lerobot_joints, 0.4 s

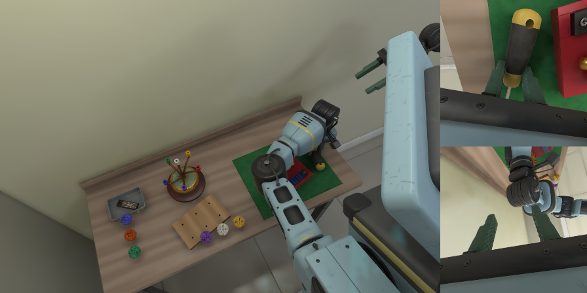R joints 110 58 -66 104 -59 66 -37, 518 -176 1101, 14 77 -62, -99 17 -1, 56. L joints 98 0 -85 70 -103 93 -124, 490 -47 813, -12 3 -99, 24 97 0, 27. Torso joints 406. Base. Camera 86 445 1769, 51 -15 -84, -38 -92 -7
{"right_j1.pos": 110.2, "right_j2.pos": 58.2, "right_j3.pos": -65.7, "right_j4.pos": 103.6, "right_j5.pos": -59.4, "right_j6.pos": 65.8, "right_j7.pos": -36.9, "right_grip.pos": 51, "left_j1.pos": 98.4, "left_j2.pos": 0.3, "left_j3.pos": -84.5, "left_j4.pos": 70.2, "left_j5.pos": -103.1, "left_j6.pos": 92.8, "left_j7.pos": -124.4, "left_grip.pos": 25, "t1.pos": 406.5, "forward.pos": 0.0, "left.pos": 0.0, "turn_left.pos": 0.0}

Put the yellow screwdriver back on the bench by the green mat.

{"right_j1.pos": 110.2, "right_j2.pos": 58.2, "right_j3.pos": -65.7, "right_j4.pos": 103.6, "right_j5.pos": -59.4, "right_j6.pos": 65.8, "right_j7.pos": -36.9, "right_grip.pos": 51, "left_j1.pos": 97.6, "left_j2.pos": 0.1, "left_j3.pos": -85.2, "left_j4.pos": 69.4, "left_j5.pos": -103.7, "left_j6.pos": 91.8, "left_j7.pos": -124.9, "left_grip.pos": 11, "t1.pos": 406.5, "forward.pos": 0.0, "left.pos": 0.0, "turn_left.pos": 0.0}
